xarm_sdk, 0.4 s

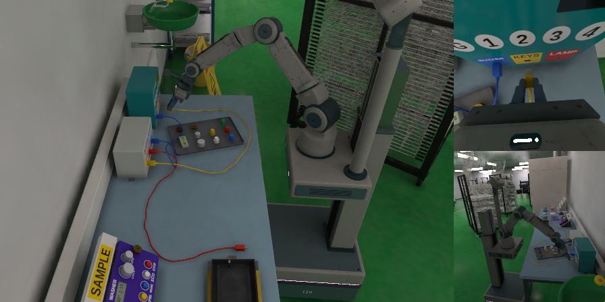R 691 -191 48, 50 4 -87, 7 -100 0, 16. Base. Camera 386 1335 1052, 2 -78 -63, -100 -5 3
arm.set_servo_cartesian([691.3, -191.0, 47.9, -179.7, -30.0, 4.1])
arm.set_gripper_position(122)
base.move(0.0, 0.0, 0.0)

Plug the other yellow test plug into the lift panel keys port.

arm.set_servo_cartesian([695.9, -190.6, 48.7, -179.7, -30.0, 4.1])
arm.set_gripper_position(0)
base.move(0.2, 0.0, 0.0)
